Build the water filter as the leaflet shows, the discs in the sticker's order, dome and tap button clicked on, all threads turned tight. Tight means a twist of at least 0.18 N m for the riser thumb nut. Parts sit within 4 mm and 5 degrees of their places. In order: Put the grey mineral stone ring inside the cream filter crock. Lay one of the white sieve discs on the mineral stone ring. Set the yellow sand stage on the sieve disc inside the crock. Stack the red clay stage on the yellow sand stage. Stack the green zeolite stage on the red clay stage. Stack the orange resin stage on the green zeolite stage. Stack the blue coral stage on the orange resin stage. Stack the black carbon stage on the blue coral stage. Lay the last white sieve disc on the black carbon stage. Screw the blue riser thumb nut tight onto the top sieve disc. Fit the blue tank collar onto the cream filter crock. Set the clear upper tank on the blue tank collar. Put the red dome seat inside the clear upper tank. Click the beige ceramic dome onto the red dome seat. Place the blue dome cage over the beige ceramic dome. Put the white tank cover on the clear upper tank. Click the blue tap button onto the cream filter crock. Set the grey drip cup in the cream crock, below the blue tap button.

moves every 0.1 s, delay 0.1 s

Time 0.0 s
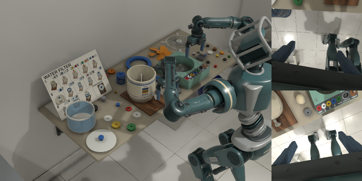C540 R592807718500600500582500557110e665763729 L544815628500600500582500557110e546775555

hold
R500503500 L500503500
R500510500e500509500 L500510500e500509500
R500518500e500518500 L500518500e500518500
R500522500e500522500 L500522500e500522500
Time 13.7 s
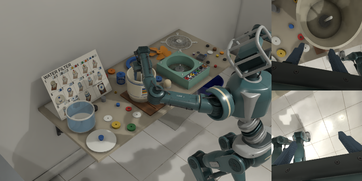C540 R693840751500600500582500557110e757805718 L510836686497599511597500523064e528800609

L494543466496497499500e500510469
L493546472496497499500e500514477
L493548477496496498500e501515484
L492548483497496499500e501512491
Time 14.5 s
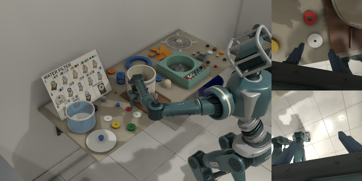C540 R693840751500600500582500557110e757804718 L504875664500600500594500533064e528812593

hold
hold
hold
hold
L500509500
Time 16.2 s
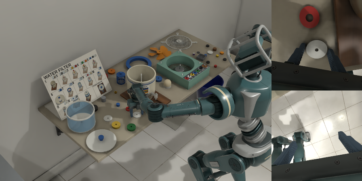C540 R693840751500600500582500557110e757804718 L503889664500600500594500534055e528816595

L500500500500500500495
hold
L500500500500500500495
hold
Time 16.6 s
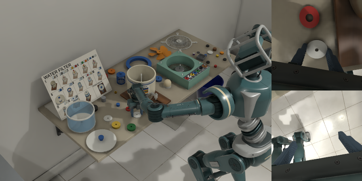C540 R693840751500600500582500557110e757804718 L503889664500600500594500534049e528816595

hold
hold
L500489500500500500495
L500476501
L501463502
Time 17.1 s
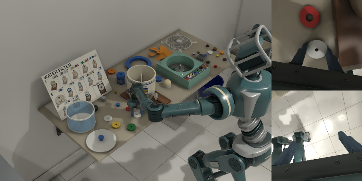C540 R693840751500600500582500557110e757804718 L503887664500600500594500534049e528816595

L502455504e499483498
L502450506
L502449509
L502451512
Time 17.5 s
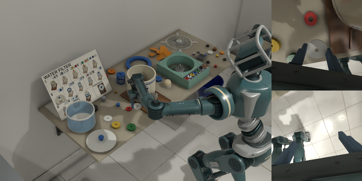C540 R693840751500600500582500557110e757805718 L504866666500600500594500534049e527808595

L502452515
L503453521
L503456526500500501500
L504464534
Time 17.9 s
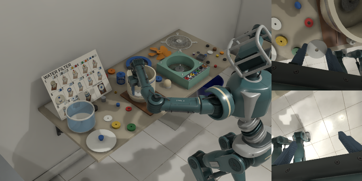C540 R693840751500600500582500557110e757805718 L505847673501600500594499534049e527804602

L504473541e506484545
L505486547e510486549
L506497549
L506505548
